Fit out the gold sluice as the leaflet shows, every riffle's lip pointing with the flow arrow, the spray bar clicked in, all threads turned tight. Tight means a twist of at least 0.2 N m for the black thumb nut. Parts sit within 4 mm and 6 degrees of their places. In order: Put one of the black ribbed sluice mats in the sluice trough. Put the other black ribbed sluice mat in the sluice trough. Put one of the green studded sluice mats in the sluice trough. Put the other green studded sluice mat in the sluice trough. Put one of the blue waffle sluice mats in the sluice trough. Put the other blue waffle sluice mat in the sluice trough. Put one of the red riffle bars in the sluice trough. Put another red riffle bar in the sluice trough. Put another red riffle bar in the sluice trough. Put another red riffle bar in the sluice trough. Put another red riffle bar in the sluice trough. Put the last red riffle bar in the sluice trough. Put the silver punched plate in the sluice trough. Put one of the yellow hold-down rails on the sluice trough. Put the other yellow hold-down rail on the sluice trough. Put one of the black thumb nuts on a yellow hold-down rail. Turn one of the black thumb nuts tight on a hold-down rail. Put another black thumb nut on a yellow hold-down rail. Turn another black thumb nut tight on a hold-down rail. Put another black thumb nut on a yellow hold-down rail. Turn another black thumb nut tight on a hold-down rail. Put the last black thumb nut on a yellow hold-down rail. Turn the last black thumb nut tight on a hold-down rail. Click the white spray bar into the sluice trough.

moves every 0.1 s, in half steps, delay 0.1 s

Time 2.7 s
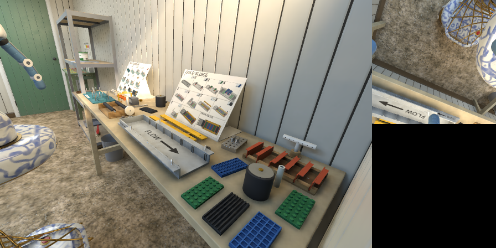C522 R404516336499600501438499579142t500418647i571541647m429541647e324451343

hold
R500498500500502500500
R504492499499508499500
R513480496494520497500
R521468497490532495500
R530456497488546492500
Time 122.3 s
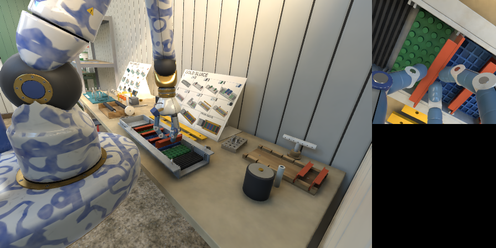C522 R487568391507599491437511576015t500482647i511509645m489508645e475438351

R500520500
R499518499
R500514500t500505498i499497499m502497499
Rt500502500i500499500m501499500
Rt500499500i501500500m499500500
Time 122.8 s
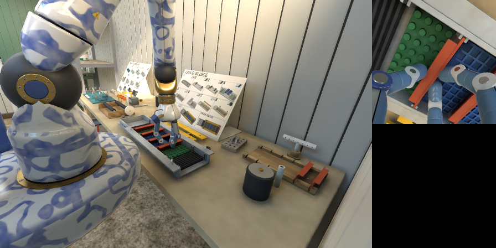C522 R487572391507599491437511577015t500482647i511508644m489508645e478441354

Rt500499500i501501500m498501500
Rt500498499i502501500m497501500
Rt500498499i503502500m497501500
Rt500497499i504502500m497502500
Rt500498500m496502500
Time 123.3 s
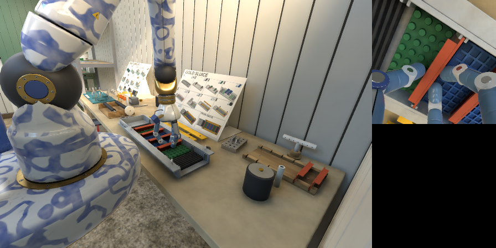C522 R487572391507599491437511577021t500478646i514510645m486510645e478441355

Ri504501501m495502501
Rm496501501
Ri503500502m497500501
hold
Ri502500501
R501494499t500499500i502501500m498501500
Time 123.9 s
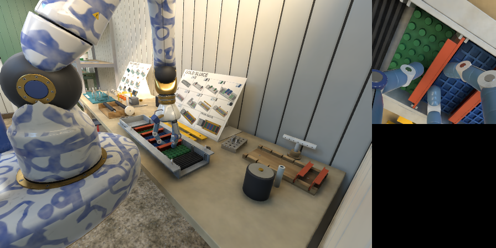C522 R487572391507599491437511577029t500477647i519511647m481511646e478441355

R503470497
R513444496
R549436488
R587446476
R612466467
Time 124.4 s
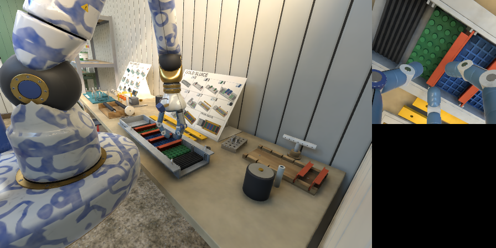C522 R494561389507599491437511576032t500476647i521512646m479512646e474437347

R620482465499500499500
R622492466497500497500
R623496465
R622498464
R622500464499502496500
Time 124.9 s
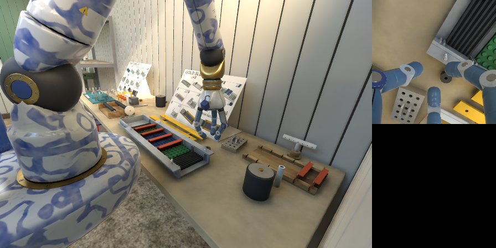C522 R526557380506599490437512576032t500476647i521512646m479512646e484441338

R622502464e556542478
R622502464
R622504464
R620508465499500496500
R620512465
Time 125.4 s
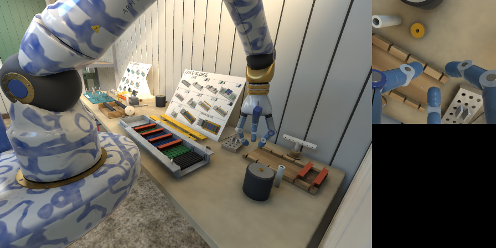C522 R558558371507599490437512577032t500476647i521512646m479512646e499453333

R620518465
R617526468499500496500
R607530469
R582530476
R554526485
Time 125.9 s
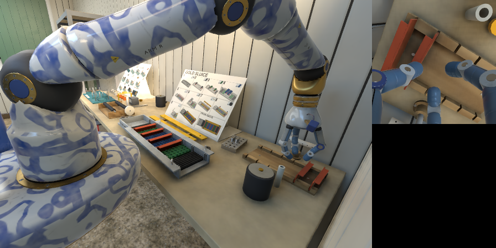C522 R589563362507599490437512577032t500476647i521512646m479512646e513475334

R527516494
R510506499
hold
hold
R500510503
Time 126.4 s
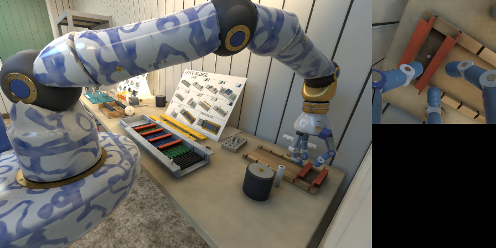C522 R594566361509599490438513577032t500476647i521512646m479512646e517484337

R498524504
R500532503
R500530500
R500518500
R500506500
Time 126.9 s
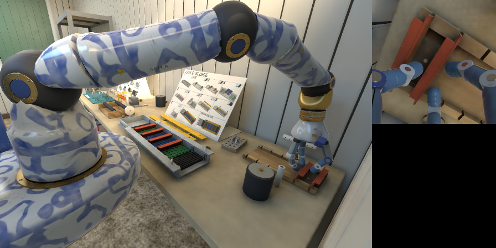C522 R594573361509599490438513577032t500476647i521512646m479512646e517487337

hold
hold
Rt500503500i498499500m502499500
Rt500508500i493496500m507496500
Rt500512500i490494500m510494500
Rt500508500i493496500m507496500
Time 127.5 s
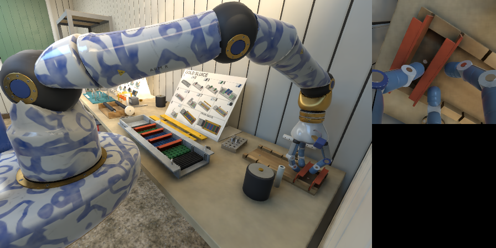C522 R594573361509599490438514577027t500479647i519511647m481511646e518487337

Rt500502498i497498498m503498498
Rt500504496i496496496m504497496
hold
Rt500509497i494495497m506495497
hold
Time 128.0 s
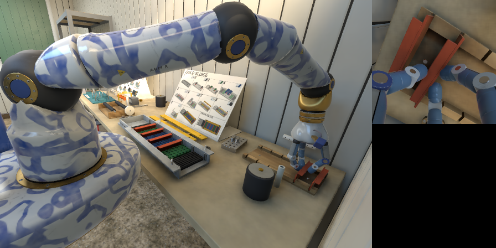C522 R594573361509599490438514577017t500482646i513509645m487509645e518487337

hold
hold
R500484500
R500470500
R499476501
hold
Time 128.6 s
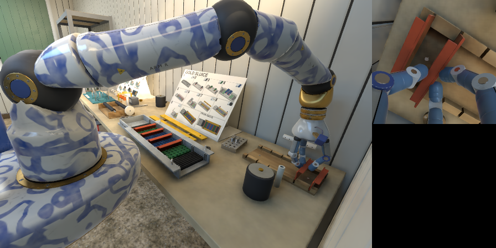C522 R594570361509599490438514577014t500483647i511509645m489509645e517485337

R500500500
hold
hold
hold
R500468500
R494436500
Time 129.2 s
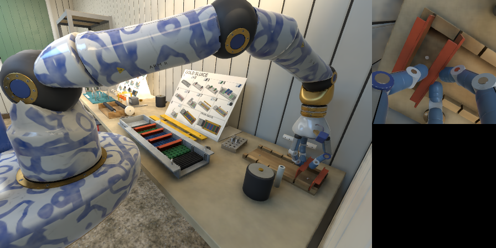C522 R594569361509599490438514577014t500483647i511509645m489509645e517485337

R469416499500502500500
R442416499e460410469
R414432504
R395456510
R385474517
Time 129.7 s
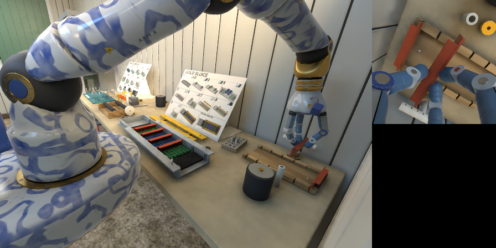C522 R582550362510599489438514577014t500483647i511509645m489509645e508465332

R380486521501500504500
R380492524
R382494525
R380498527
R383502527501500504500
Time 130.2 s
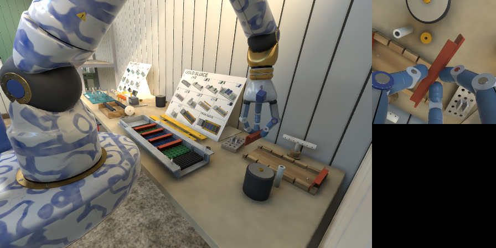C522 R551546367510599490438514577014t500483647i511509645m489509645e490445330

R383508527
R383514527
R383522527
R386532524
R393546523
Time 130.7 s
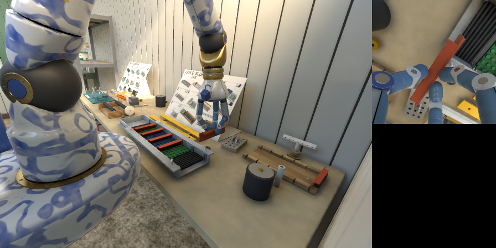C522 R519549374509599490438514577014t500483647i511509645m489509645e473434334

R407556521503498503500e503504521
R432552514
R457538507
R479520503
hold
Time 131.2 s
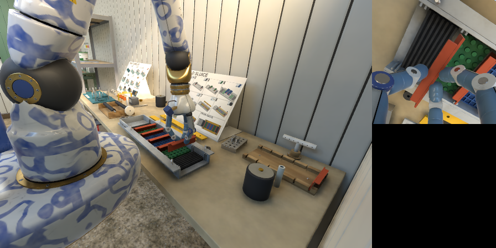C522 R498562378508599490437513577014t500483647i511509645m489509645e472434340

R500500500
hold
hold
R501502501
R501506501
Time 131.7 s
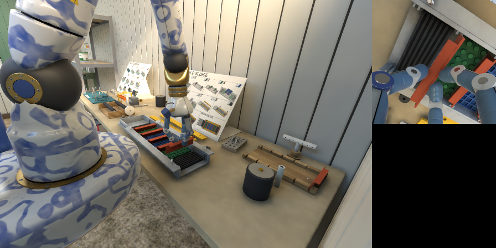C522 R497563378508599491437512577014t500483647i511509645m489509645e473435341

R500506500
R499506499
hold
R500504500
R500504500
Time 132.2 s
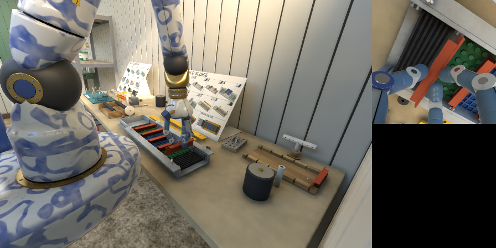C522 R497564378508599491437512577014t500483647i511509645m489509645e474436341

R500504500
R500504500
R500504500
hold
hold
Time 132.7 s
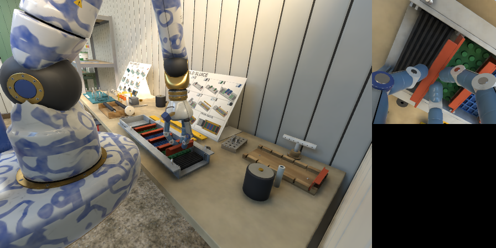C522 R497566378508599491437512577014t500483647i511509645m489509645e475436342

R500500500
hold
R500502500
R500510500
R500520500
R500524500499502501500
R500522500
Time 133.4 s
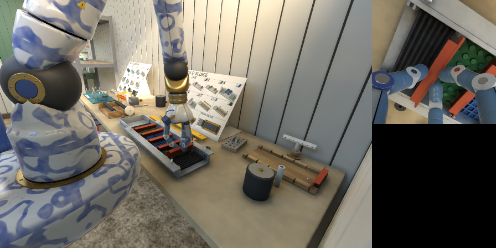C522 R497569378508599490437512577014t500483647i511509645m489509645e477437343

R500518500
R500514500
Rt500504498i499497499m501497499
Rt500499499i505500501m495500501
Rt500495500i509502502m491502502
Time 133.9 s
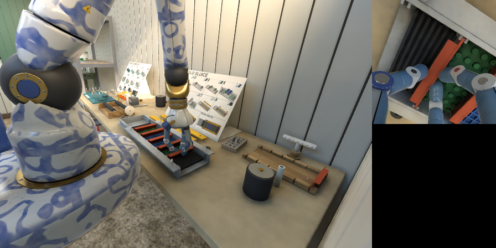C522 R497572378507599490438512577014t500482647i511509645m489509645e480440346

Rt500495500i510502502m490502502
Rt500495500i508502501m492502501
Rt500498500
Ri501500500m499500500
Ri499500500m501500500
hold
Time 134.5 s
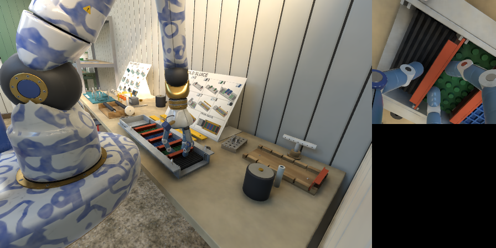C522 R497572378507599490438512577031t500477647i521512647m479512647e480440346

hold
R504472499t500502499i498499499m502499499
R514446498t500506498i493496497m506496497
R546436488t500501500i498499500m501499500
R579438479500500500500t500503499i496498499m504498499
R600446473t500498501i502501501m498501501
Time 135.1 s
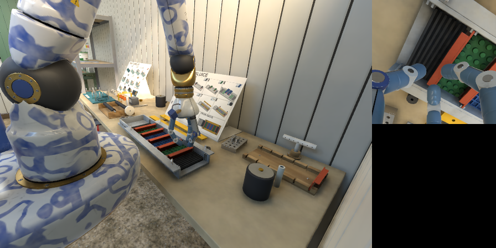C522 R504562377508599490438512577023t500480646i517510646m483510645e475436340

R609458470499500499500i502501501m498501501
R613468469
R613476469
R616484469
R616492469
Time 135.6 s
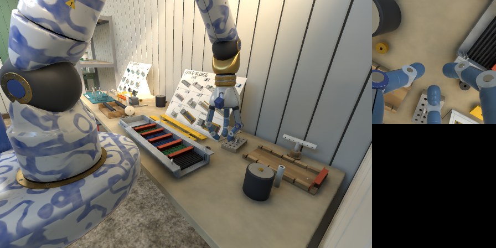C522 R533552369507599490438512577026t500478646i518510647m481511646e482439331

R617500468497500497500e559548481
R614508468
R613516469
R612524470
R612532470
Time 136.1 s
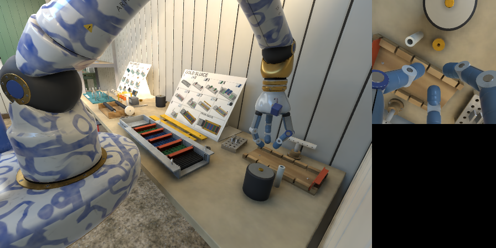C522 R564553361507599490438512577027t500478646i518510647m481511646e498453327

R610538472499500496500
R606544473
R599544474
R576536482
R551526488
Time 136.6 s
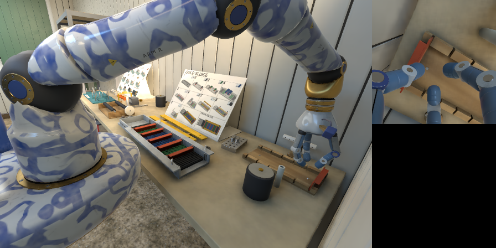C522 R592564353507599490438512577027t500478646i518510647m481511646e514477330

R526512495
hold
hold
R500500500
R501502499
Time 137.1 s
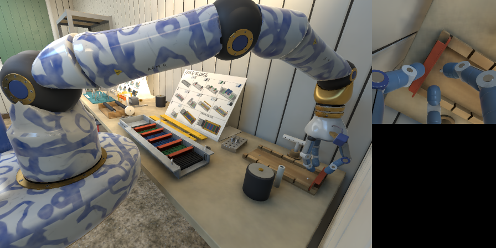C522 R597566353508599490438513577027t500478646i518510647m481511646e517486333

R503512497
R507524496
R506530497
R501530499
R499520499
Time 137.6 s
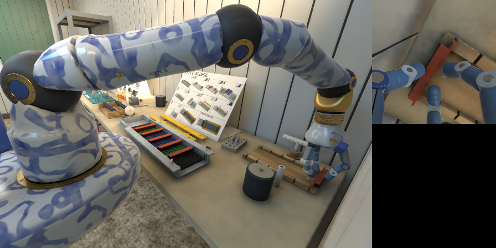C522 R598571352508599490438513577027t500478646i518510647m481511646e518489333

R500506500499500499500
hold
hold
hold
Rt500502500i498499500m502499500
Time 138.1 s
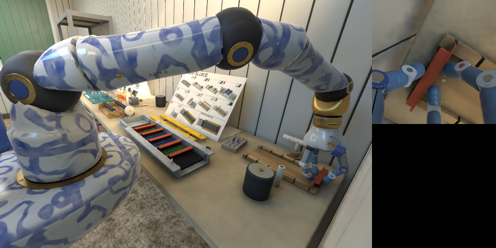C522 R598573352509599489438514577027t500478646i518510647m481511646e518490333

Rt500508500i493496500m507496500
Rt500503500i498499500m501499500
Rt500504498i495497497m505497497
Rt500504497i495496496m505496496
Rt500506498i493495497m507496497
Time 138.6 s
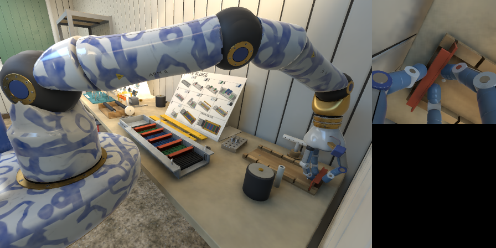C522 R598573352509599489438514577019t500481646i514509646m485509646e518490333

Rt500506498i495496498m505496498
hold
hold
R500484500
R500470500
R500476500
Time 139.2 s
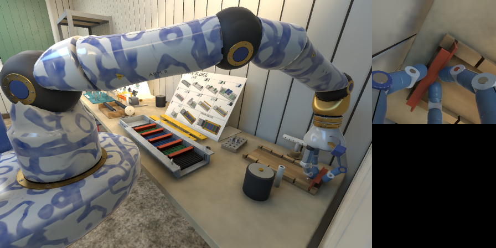C522 R598572352509599489438514577015t500482647i511508645m488508645e518489333

hold
hold
hold
R487478507
R473454515
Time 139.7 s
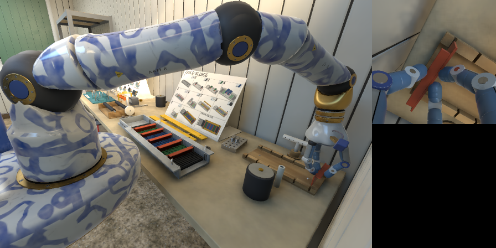C522 R598569352509599489438514577015t500482647i511508645m488508645e518488333

R453428517501500501500
R436418516e459408473
R412430511
R391450511501500501500
R381468512
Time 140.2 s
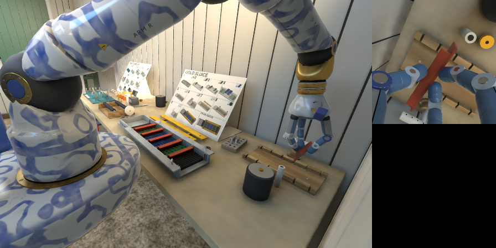C522 R580551356510599489438514577015t500482647i511508645m488508645e508466328

R375480512501500504500
R376490514
R375496512503500503500
R374502514
R374508514501500504500
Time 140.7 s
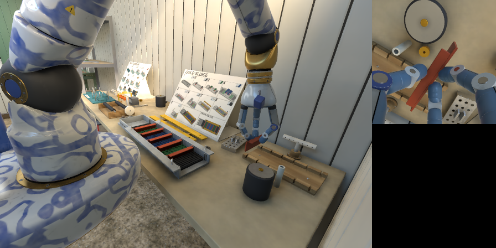C522 R546548359510599491438514577015t500482647i511508645m488508645e488443325

R376518514
R378526515
R382540514
R395552513503500503500
R423550508
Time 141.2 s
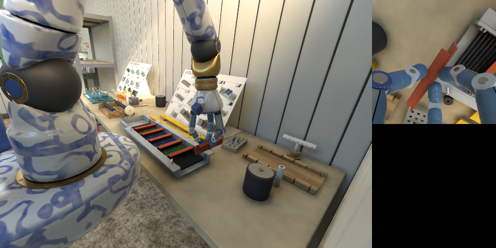C522 R514555363509599490438513577015t500482647i511508645m488508645e471433330

R450540505
R477522505
R491508503
hold
hold
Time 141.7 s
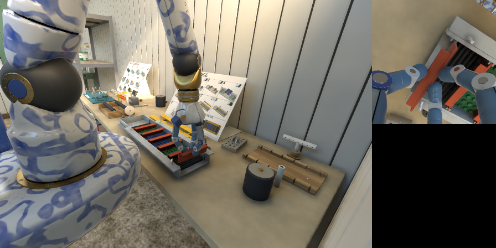C522 R505563364508599491438512577015t500482647i511508645m488508645e471433333

R501502501
R501504501
R500506500500498500500
R500506500
R500504500
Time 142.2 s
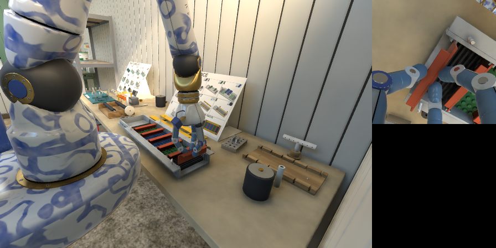C522 R505564364508599491437512577015t500482647i511508645m488508645e472434334

R500504500
R499504499
R500504500
R500504500
R500504500
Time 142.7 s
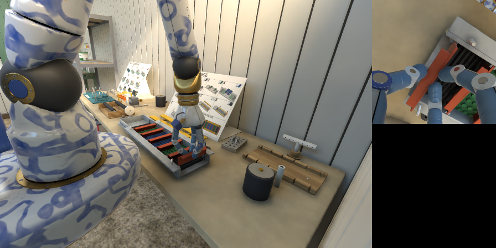C522 R505565364508599491437512577015t500482647i511508645m488508645e473434334

hold
hold
hold
R500510500
R500520500e523512501
R500524500e525514504
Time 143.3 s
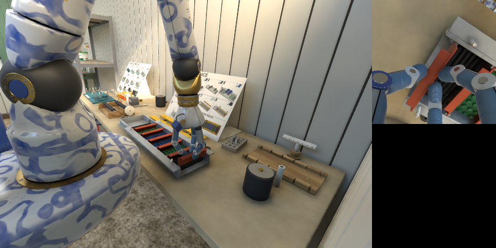C522 R505566364508599491437512577015t500482647i511508645m488508645e474435335

R499522499
R499518499
R500512500t500504498i498497499m502498499
R500506500t500501500i499499500m501499500
Rt500499500i501500500m499500500
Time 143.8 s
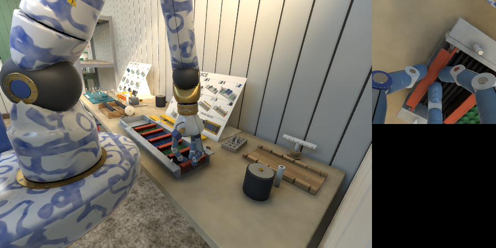C522 R505572364508599491437512577015t500482647i511508645m488508645e480438336

Rt500499500i501501500m499501500
Rt500498500i502501500m498501500
Rt500498500i503501500m497501500
Rt500497500i503501500m497501500
Ri505502501m496501501
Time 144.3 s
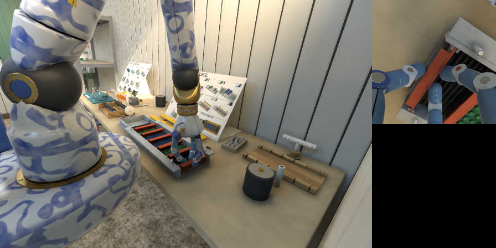C522 R505572364508599491437512577021t500478647i513510645m486510645e480438337

Rt500499500i505502501m496501501
Ri504501501m496501502
Rm497501501
Ri502500501
hold
Ri501500500
hold
R500494500500502500500t500498500i502501500m498501500
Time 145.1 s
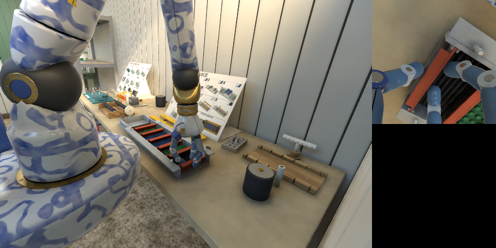C522 R505572364508599491437512577029t500477647i520511647m481511646e480438337

R501470501500512500500t500493499i506504500m493504500
R503444500501526501500
R506424503501554501500t500496500
R508414506501580501500i502501500
R508412509503592503500
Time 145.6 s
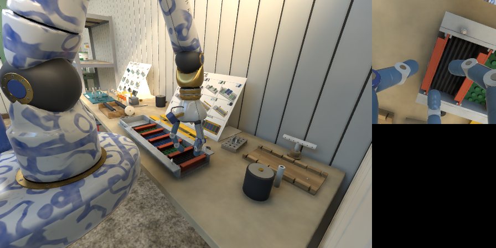C522 R505559364505599490463511592043t500470646i525515647m474515646e471433333

R508418509504594502500
R508424509504596502500
R508430512504596502500
R511446517504596502500
R516466523503596500500
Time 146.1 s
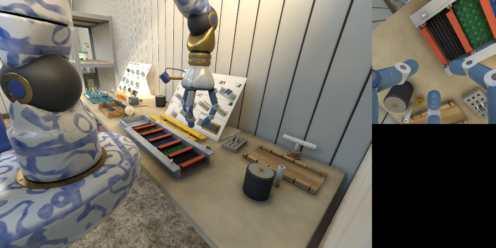C522 R507538367497600493548508587044t500470647i526515647m474515646e456428334

R529494531503596500500
R538518535503594500500
R544530538501594499500
R542532537501594499500e558522512
R542530537502594496500
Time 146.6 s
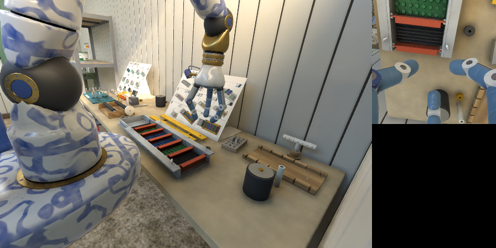C522 R516540376493600498598507517044t500470647i526515647m474515646e465431336

R544530536502594496500
R542530537502594496500
R542530537502594496500
R544530536499594496500
R545530537499594496500
